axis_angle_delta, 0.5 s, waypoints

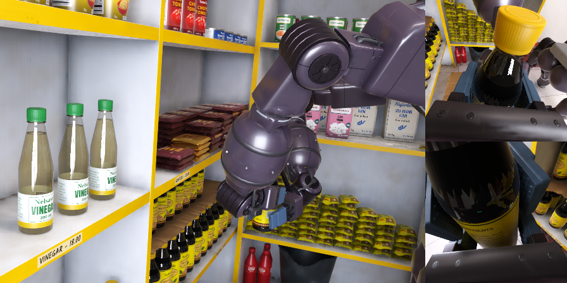R 632 220 641, 46 86 -24, 88 -47 1, 58. L 626 204 697, -22 -96 -16, -97 22 0, 54. Camera 443 1261 1012, 30 -94 -18, -95 -32 8

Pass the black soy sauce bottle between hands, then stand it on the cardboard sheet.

right position: 0.0 0.0 0.0; rotation: 0.32 0.87 -0.38 0.9; gripper: 4.4
left position: -0.1 0.1 0.1; gripper: 4.4
